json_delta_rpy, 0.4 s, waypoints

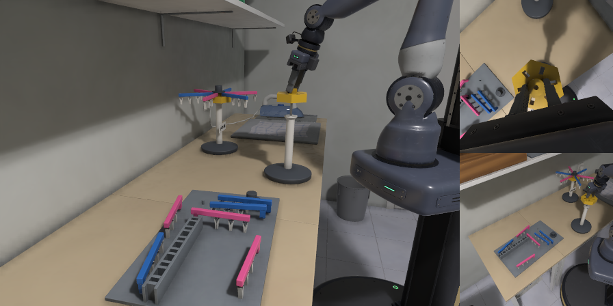R 256 -304 1056, 19 -27 -94, -81 -59 0, 31. Base. Camera 745 665 1178, -26 -91 -31, -96 27 0

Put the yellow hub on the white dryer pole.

{"arm": {"position": {"x": -0.9, "y": 0.3, "z": -10.2}, "grip": 0.00}, "base": {"forward": 0.1, "left": 0.1, "turn_left": 0.0}}
